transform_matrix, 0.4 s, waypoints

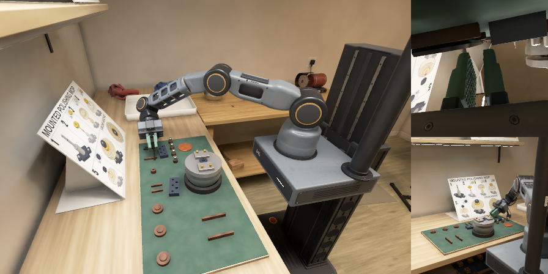R 586 -139 52, -5 85 -53, -100 -5 1, 13. Base. Camera 552 580 526, -20 -83 -52, -97 22 2
matrix: 0.015 -0.999 -0.045 0.586 -0.527 -0.046 0.849 -0.139 -0.850 0.011 -0.527 0.052; gripper: 0.013
base: 0.000 0.000 0.000

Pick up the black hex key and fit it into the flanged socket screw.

matrix: 0.023 -0.999 -0.040 0.586 -0.520 -0.046 0.853 -0.138 -0.854 0.001 -0.521 0.040; gripper: 0.010
